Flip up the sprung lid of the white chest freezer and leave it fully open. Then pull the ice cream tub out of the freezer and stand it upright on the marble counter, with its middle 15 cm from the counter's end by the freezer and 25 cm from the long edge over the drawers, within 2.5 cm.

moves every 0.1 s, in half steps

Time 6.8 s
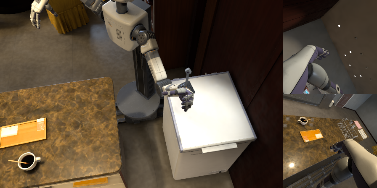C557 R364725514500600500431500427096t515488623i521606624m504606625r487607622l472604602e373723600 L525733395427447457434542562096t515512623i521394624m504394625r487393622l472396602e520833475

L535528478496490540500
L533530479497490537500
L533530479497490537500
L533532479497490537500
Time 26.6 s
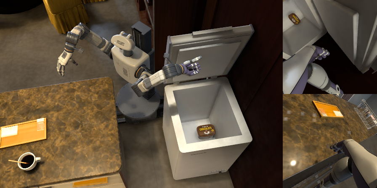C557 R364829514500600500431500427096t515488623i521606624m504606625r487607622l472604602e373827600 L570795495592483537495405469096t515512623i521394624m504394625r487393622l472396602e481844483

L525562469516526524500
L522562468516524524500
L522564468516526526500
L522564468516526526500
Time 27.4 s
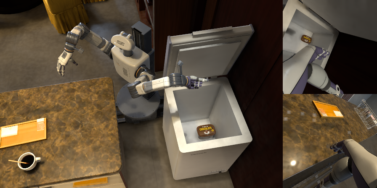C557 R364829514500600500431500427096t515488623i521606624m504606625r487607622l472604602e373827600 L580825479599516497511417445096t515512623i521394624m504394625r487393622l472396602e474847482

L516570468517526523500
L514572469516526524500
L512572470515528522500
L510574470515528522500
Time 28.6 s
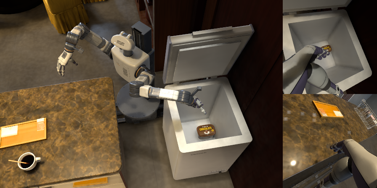C557 R364829514500600500431500427096t515488623i521606624m504606625r487607622l472604602e373827600 L584875458565564459500446416096t515512623i521394624m504394625r487393622l472396602e475846483

L495572476513526518500
L495556482509520514500
L498538488505514509500
L500516494504506505500
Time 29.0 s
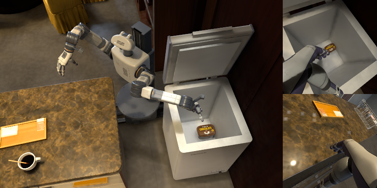C557 R364829514500600500431500427096t515488623i521606624m504606625r487607622l472604602e373827600 L582888454551573455492452413096t515512623i521394624m504394625r487393622l472396602e478846482

L499504498
L500500500500500500500
hold
hold
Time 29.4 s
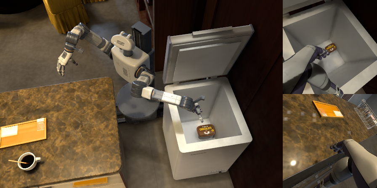C557 R364829514500600500431500427096t515488623i521606624m504606625r487607622l472604602e373827600 L582888453550574455491452413096t515512623i521394624m504394625r487393622l472396602e478846482

L503512501501504504500
L505532502505508507500
L508560505509514512500
L511580507512520515500e530496499
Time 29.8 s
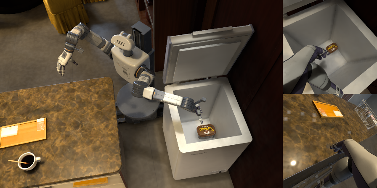C557 R364829514500600500431500427096t515488623i521606624m504606625r487607622l472604602e373827600 L583895454544577455488455412096t515512623i521394624m504394625r487393622l472396602e481846482

L512596508513524517500
L510602509513526518500
L509606512514526520500
L509604512513526518500
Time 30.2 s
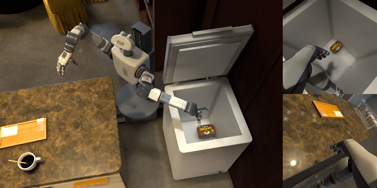C557 R364829514500600500431500427096t515488623i521606624m504606625r487607622l472604602e373827600 L584917456525586456478461411096t515512623i521394624m504394625r487393622l472396602e490846481

L508604514513526517500
L506606517511526517500
L505606519510526515500
L507604523512526515500
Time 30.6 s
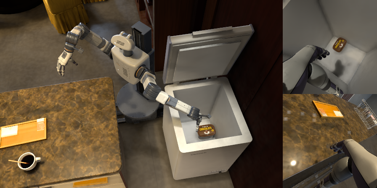C557 R364829514500600500431500427096t515488623i521606624m504606625r487607622l472604602e373827600 L585939459505592461465465413096t515512623i521394624m504394625r487393622l472396602e502850479

L507602525511524513500
L505604526509524514500
L504604526509526512500
L504602526509528512500
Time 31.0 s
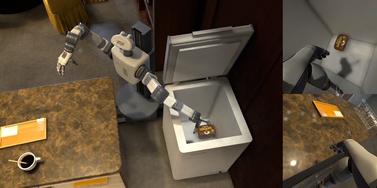C557 R364829514500600500431500427096t515488623i521606624m504606625r487607622l472604602e373827600 L586962465490594468452467418096t515512623i521394624m504394625r487393622l472396602e515857477

L504602528509528512500
L502600529509528512500
L501600532508530510500
L503596531505530509500
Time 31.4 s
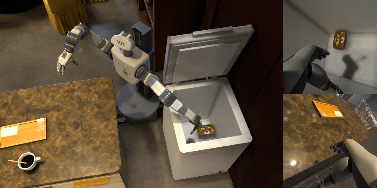C557 R364829514500600500431500427096t515488623i521606624m504606625r487607622l472604602e373827600 L586983472476595478438468428096t515512623i521394624m504394625r487393622l472396602e528867476

L502596533505530509500
L502594533505532509500
L505592535505534509500
L505590535505534507500
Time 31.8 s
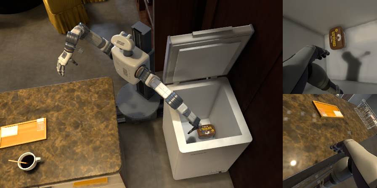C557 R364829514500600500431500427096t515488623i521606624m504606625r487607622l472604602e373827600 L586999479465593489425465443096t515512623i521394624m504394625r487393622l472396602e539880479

L505588535502534506500
L505588536500534506500
L505582536500532504500
L505576535500528504500
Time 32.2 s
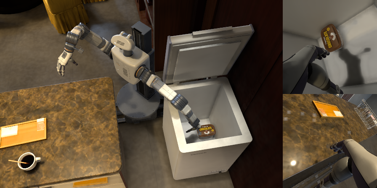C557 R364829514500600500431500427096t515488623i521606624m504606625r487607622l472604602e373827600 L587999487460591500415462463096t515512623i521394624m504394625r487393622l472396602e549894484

L503556525499520503500
L502536516499514503500
L501516508
hold
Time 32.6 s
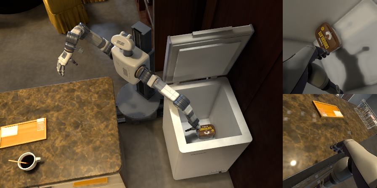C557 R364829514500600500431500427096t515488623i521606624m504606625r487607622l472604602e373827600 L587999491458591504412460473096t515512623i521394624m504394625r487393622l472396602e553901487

hold
hold
Lt500485501i502485493m500484496r498482492l496491494
Lt499474502i503488494m500478493r497479491l495493495
Lt500460501i503488494m500480493r497480489l496493495
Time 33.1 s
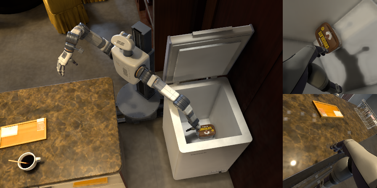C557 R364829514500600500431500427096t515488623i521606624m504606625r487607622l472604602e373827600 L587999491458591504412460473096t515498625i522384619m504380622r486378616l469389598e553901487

Lt500469499i502488492m500487494r498485490l497493493
Li501486491m500491497
Lt500493499i501488490m500493497
Li501491493m500494498l499497497
